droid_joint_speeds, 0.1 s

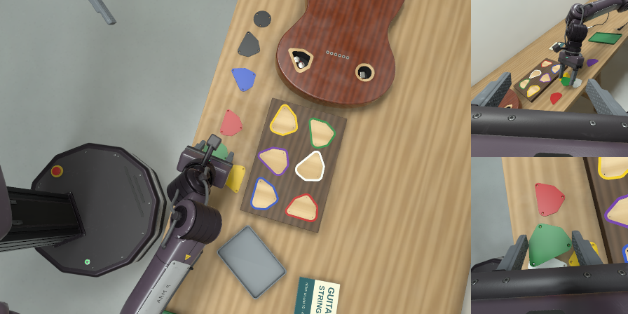R joints 28 35 -39 101 -61 -38 -116, 521 -75 56, 38 39 -84, 71 -70 0, 64. L joints 43 86 -45 112 -28 47 -139, 478 199 328, 22 -93 -29, -91 -9 -39, 110. Torso joints 748. Camera 504 -238 993, 6 14 -99, 93 -37 0

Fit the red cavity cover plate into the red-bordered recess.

[-0.42, 0.38, 0.17, 0.53, 0.17, -0.33, 0.60, 0.45, 0.00, 0.00, 0.00, -0.01, 0.00, 0.00, 0.00, 0.00, 0.000]
